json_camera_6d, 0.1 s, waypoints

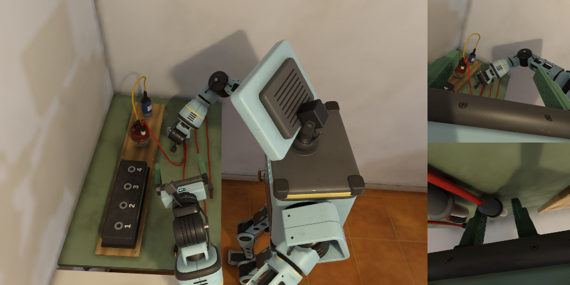R -180 -68 1652, -6 -17 98, -100 -5 -7, 38. L -99 60 889, -20 -72 66, 97 -23 4, 110. Base. Camera 1266, 9 -63 -77
{"right": {"position": [-0.180, -0.068, 1.652], "rotation": [-0.063, 0.983, 0.169, -0.996, -0.052, -0.071], "gripper": 0.038}, "left": {"position": [-0.099, 0.060, 0.889], "rotation": [-0.121, -0.652, -0.748, 0.972, -0.229, 0.042], "gripper": 0.110}, "base": [0.000, 0.000, 0.000]}

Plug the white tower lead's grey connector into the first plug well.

{"right": {"position": [-0.180, -0.051, 1.640], "rotation": [-0.063, 0.984, 0.169, -0.996, -0.052, -0.071], "gripper": 0.037}, "left": {"position": [-0.099, 0.060, 0.889], "rotation": [-0.120, -0.650, -0.751, 0.972, -0.231, 0.044], "gripper": 0.110}, "base": [0.001, 0.000, -0.001]}
